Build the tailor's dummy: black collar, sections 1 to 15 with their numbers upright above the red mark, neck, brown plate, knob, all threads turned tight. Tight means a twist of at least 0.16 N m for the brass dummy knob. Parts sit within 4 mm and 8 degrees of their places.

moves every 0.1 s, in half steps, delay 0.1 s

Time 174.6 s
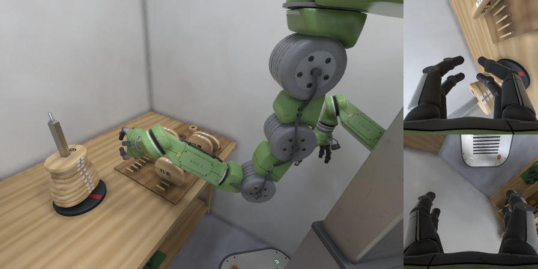C534 R628628406500600500402500481126t518426647i518574647m482574647r482426647e664581340 L441611392445556562511578438024t518520647i518480647m482480646r482520646e545605346

L564512588463536482500
L577514585463536482500
L589514579463536482500
L597514572465536483500
L599516567465536483500e481488540
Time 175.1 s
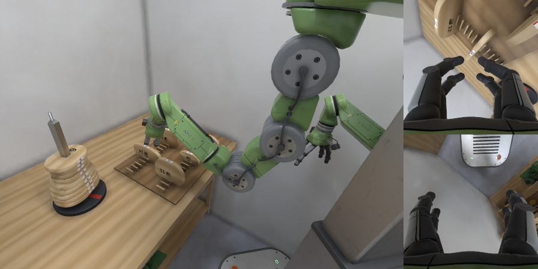C534 R628628406500600500402500481126t518426647i518574647m482574647r482426647e664581340 L461616414475583550498551414024t518520647i518480647m482480646r482520646e537602354

L596518566464536481500e477488549
L589520570464534481500
L580522575464534481500
L576520579464536481500
L574520580464536481500
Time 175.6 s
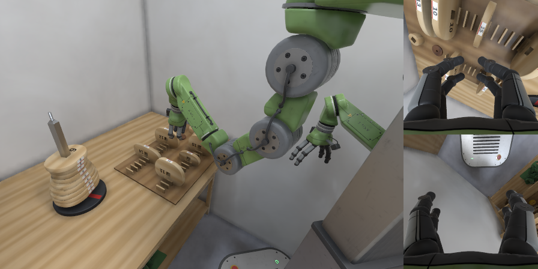C534 R628628406500600500402500481126t518426647i518574647m482574647r482426647e664581340 L487623435504598519472519406024t518520647i518480647m482480646r482520646e531595371

L568522574465534483500
L562520566469530485500
L550514550477522488500
L535510531484516493500
L519506514493508495500
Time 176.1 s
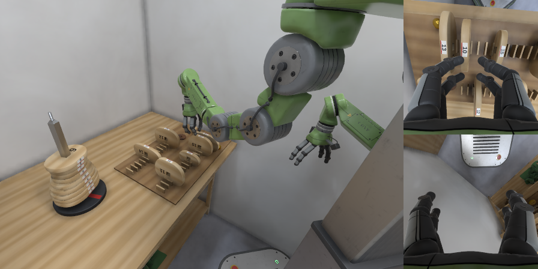C534 R628628406500600500402500481126t518426647i518574647m482574647r482426647e664581340 L502628450517598491452501412024t518520647i518480647m482480646r482520646e528582390

L508500502499502498500
hold
L501498497
L499500498500500500500
hold
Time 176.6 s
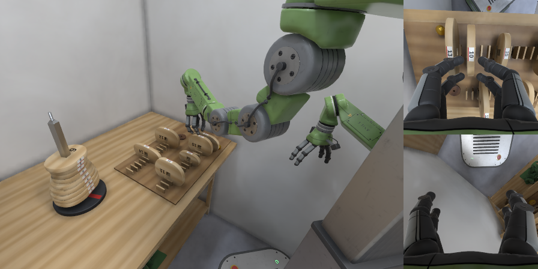C534 R628628406500600500402500481126t518426647i518574647m482574647r482426647e664581339 L503628451518598489450500413024t518520647i518480647m482480646r482520646e528582391

L502498499
hold
hold
L501504497
L501510497
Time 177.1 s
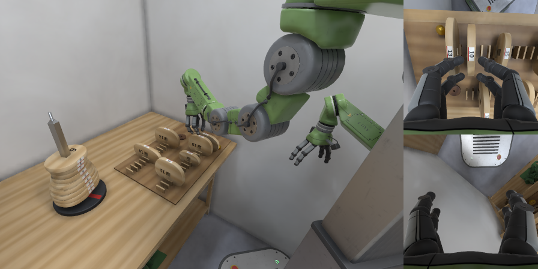C534 R628628406500600500402500481126t518426647i518574647m482574647r482426647e664581339 L503628451518598489450500413024t518520647i518480647m482480646r482520646e528582391

L501518497e500508496
L499524498503498501500e502506495
L501528497e502508495
L501528497e503508496
L502522499
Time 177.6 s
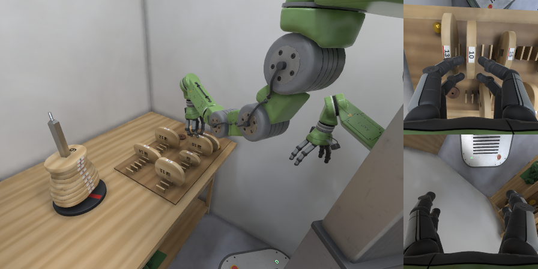C534 R628628406500600500402500481126t518426647i518574647m482574647r482426647e664581339 L503635451518598490451500413024t518520647i518480647m482480646r482520646e529584390

L502514499
hold
L501500497
hold
hold
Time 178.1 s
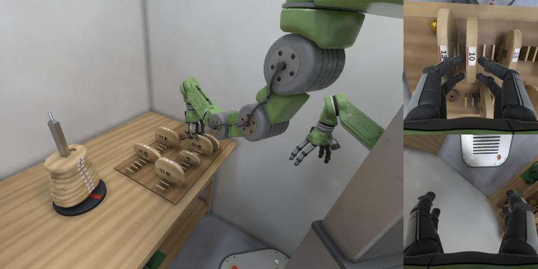C534 R628628406500600500402500481126t518426647i518574647m482574647r482426647e664581340 L503638451518598490451500413024t518520647i518480647m482480646r482520646e529585390

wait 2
Lt500495500i500505500m500504501r500496501
hold
Lt500495500i500506500m500505500r500495500
Lt500495500i500506500m500506500r500494500
Lt500499500i500501500m500503500r500494500
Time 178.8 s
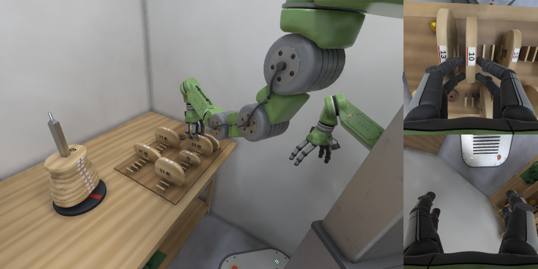C534 R628628406500600500402500481126t518426647i518574647m482574647r482426647e664581340 L503638451518598490451500413015t518515647i518484647m482484647r482516647e529585390

Lt500490496i500515494m500515494r500485494
Lt500480489i500530484m500529484r500472484
Lt500472484i500539475m500539475r500462475
L502494499
L502486499t500474486r500464477
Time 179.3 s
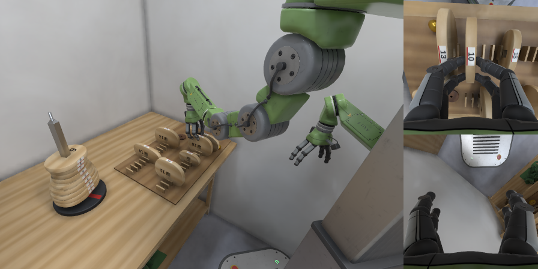C534 R628628406500600500402500481126t518426647i518574647m482574647r482426647e664581340 L503638451518598490451500413011t518513646i518486646m482486646r482513646e529585390

L502470499
L502450499
L500428500500502500500
L499408498498504501500
L492398493497508504500
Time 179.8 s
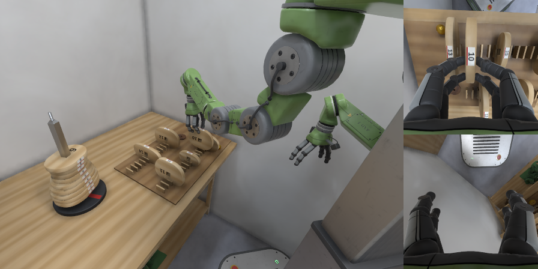C534 R628628406500600500402500481126t518426647i518574647m482574647r482426647e664581339 L503623451517598490449500414011t518513646i518486646m482486646r482513646e528576391

L482398485495516507500
L471408473494526515500
L462420464493536520500
L454428459491542525500
L448432456492546527500
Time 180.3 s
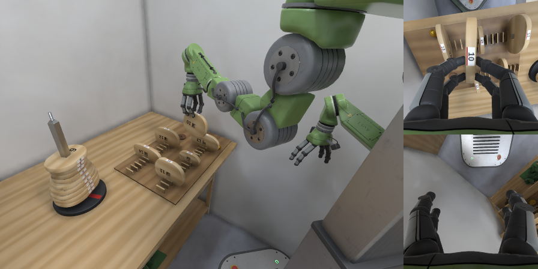C534 R628628406500600500402500481126t518426647i518574647m482574647r482426647e664581340 L494599443499598483430487430011t518513646i518486646m482486646r482513646e530555388

L443434451493546529500
L440436449494546531500
L434438452496544534500
Re500498500 L424440457497542536500e501548481
Re500496500 L414444468497538536500e493546488
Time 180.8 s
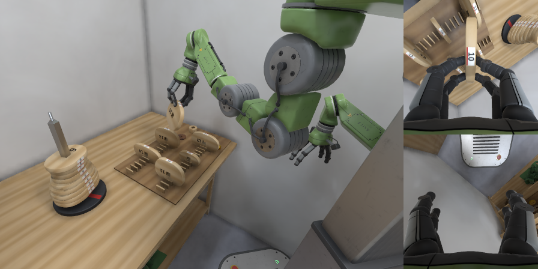C534 R628628406500600500402500481126t518426647i518574647m482574647r482426647e664581340 L475583431464592487415461464011t518513646i518486646m482486646r482513646e533560380

Re500496500 L403448481500536537500e484542495
Re500498500 L393452488501532538500e475542500
L387456489502530537500
L384460484502526537500
L384464475503522539500
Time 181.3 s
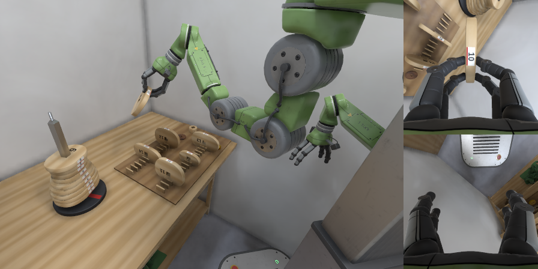C534 R628628406500600500402500481126t518426647i518574647m482574647r482426647e664580339 L445570427434576502425435488011t519513646i518486646m482486646r482513646e525570379

L387470464503518539500
L390474453505514538500
L397480442503510539500
L407484430502506540500
L416490418502502540500
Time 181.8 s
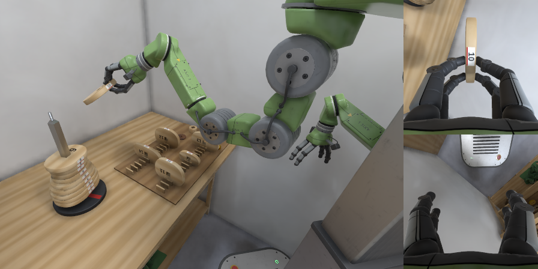C534 R627628406500600500402500481126t518426647i518574647m482574647r482426647e664580339 L415564414414550512450414494011t519513646i518486646m482486646r482513646e519579370

L428494407501498543500
L447500399497494545500
L470506391495488544500
L494510394493484541500
L515514403492484534500
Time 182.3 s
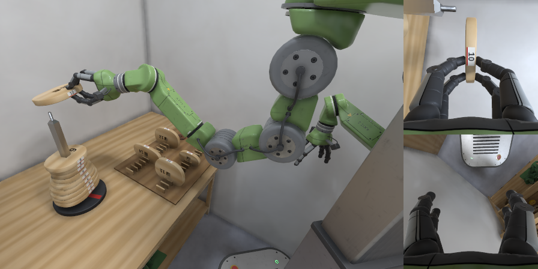C534 R627628406500600500402500481126t518426647i518574647m482574647r482426647e664580339 L403564385401512502488401497011t519513646i518486646m482486646r482513646e527591357

L524518423492486527500
L523520446495490519500
L515518469498492513500
L507514487
L503510496
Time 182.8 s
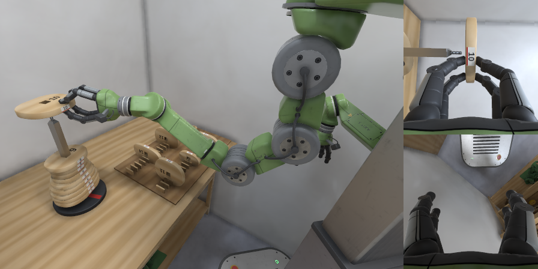C534 R628628406500600500402500481126t518426647i518574647m482574647r482426647e664580339 L407569374400500495500400500011t519513646i518486646m482486646r482513646e536597352

L502504499
hold
hold
hold
L502502499
L503506501501500497500
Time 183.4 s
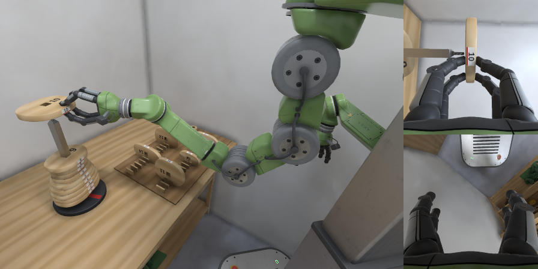C534 R628628406500600500402500481126t518426647i518574647m482574647r482426647e664580339 L407570374400500495500400500011t519513646i518486646m482486646r482513646e537597352

L503516501
L503524501501500497500
L503528501
L502526499
L502526499
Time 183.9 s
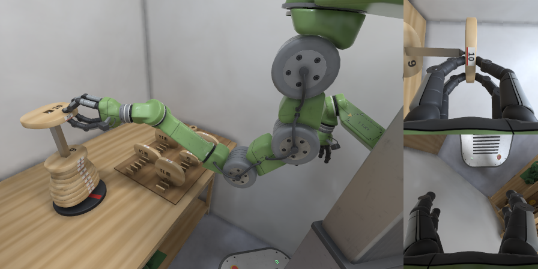C534 R628628406500600500402500481126t518426647i518574647m482574647r482426647e664580339 L407577374400502495498400500011t519513646i518486646m482486646r482513646e538598351

L504524498
L502530499
L502544499
L502562499
L502576499
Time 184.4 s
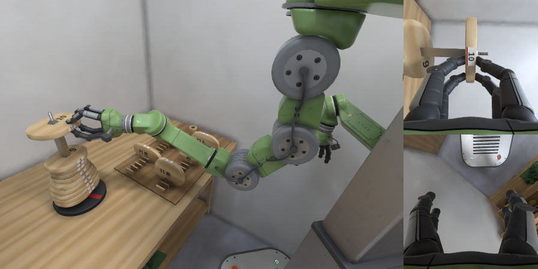C534 R628628406500600500402500481126t518426647i518574647m482574647r482426647e664580339 L407588374400502495498400500011t519513646i518486646m482486646r482513646e540601350

L502576499
L502566499
L503542501
L504522500
L502506499
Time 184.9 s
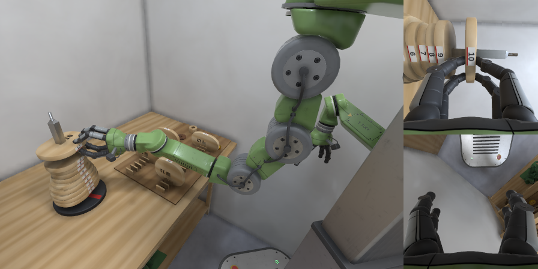C534 R627628406500600500402500481126t518426647i518574647m482574647r482426647e664580339 L407603374400502495498400500011t519513646i518486646m482486646r482513646e542603350

hold
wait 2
Lt500487494i500521490m500521490r500480491
Lt500499500i500501500m500501500r500499500
Lt500501500i500499500m500499500r500501500
L502498499t500501500i500499500m500499500r500501500
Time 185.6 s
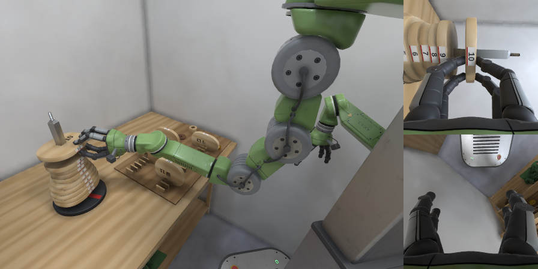C534 R628628406500600500402500481126t518426647i518574647m482574647r482426647e664580339 L407603374400502495498400500015t519515647i518484647m482484647r482515647e541603350

Lt500502499i500499499m500499499r500501499
Lt500502499i500499499m500498499r500502499
Lt500504500i500497500m500496500r500505500
Li500497500r500504500
Li500497500
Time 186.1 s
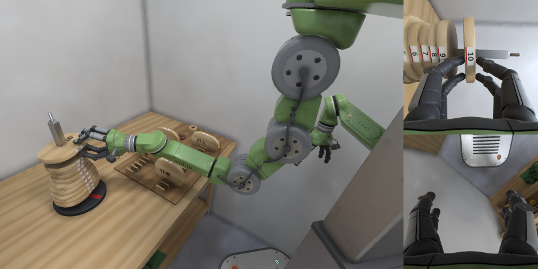C534 R628628406500600500402500481126t518426647i518574647m482574647r482426647e664580339 L407603374400502495498400500022t519518646i518480646m482481646r482519646e541603350

Lt500502500r500501500
hold
L504500500
L507504501i500501500
L511508499i500502500
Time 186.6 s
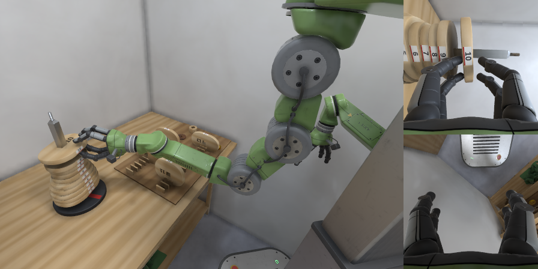C534 R628628406500600500402500481126t518426647i518574647m482574647r482426647e664580339 L407604375400502495498400500027t519521646i518478647m482479647r482520646e542604350

L512510498
L513512499499500498500
L514512501
L513510499
L516506500
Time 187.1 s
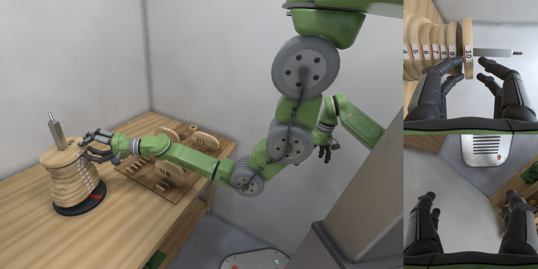C534 R628628406500600500402500481126t518426647i518574647m482574647r482426647e664580339 L411607374400503495497400500026t519521646i518479647m482479647r482520646e545604349

L522496502
L529484502502498499500
L536474503504496495500t500500501
L542476506507490487500
L548482512510484476500
